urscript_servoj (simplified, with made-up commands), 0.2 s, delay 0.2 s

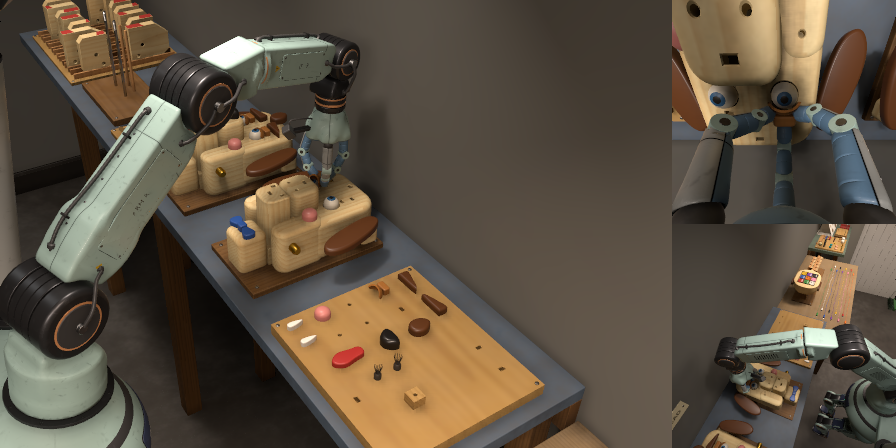R joints -27 38 61 -3 79 -41, 528 267 108, -8 -2 -100, 38 93 -5, 17, tips 0 -20 146, 18 10 146, -8 5 146. Torso joints 275. Base. Camera -16 -933 957, 35 73 -59, 91 -42 2
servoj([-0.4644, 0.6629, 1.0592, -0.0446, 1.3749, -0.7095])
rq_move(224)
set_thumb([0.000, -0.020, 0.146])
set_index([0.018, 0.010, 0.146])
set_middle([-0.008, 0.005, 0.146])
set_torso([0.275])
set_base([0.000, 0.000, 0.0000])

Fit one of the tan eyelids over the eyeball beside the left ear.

servoj([-0.4641, 0.6578, 1.0798, -0.0456, 1.3588, -0.7091])
rq_move(251)
set_thumb([0.000, -0.007, 0.141])
set_index([0.002, 0.000, 0.138])
set_middle([0.006, -0.003, 0.137])
